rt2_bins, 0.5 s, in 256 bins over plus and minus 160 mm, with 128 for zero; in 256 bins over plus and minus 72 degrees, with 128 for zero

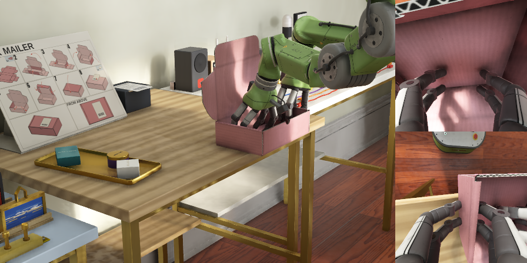R 494 -154 811, 6 25 -96, -1 97 25, 4, tips 18 -5 143, 18 16 143, -18 15 143, -18 -5 144. L 531 -17 804, 36 -8 -93, 19 98 -1, 61, tips 18 42 146, 18 -35 144, -18 -39 146, -18 39 146. Base. Camera -415 1338 1316, 61 -73 -29, -77 -64 -3

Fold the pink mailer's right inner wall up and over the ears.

0 128 128 126 106 128 127 228 128 113 134 128 145 134 128 145 134 128 108 138 128 128 128 128 128 128 130 128 128 128 128 128 128 128 128 128 128 128 128 128 128 128
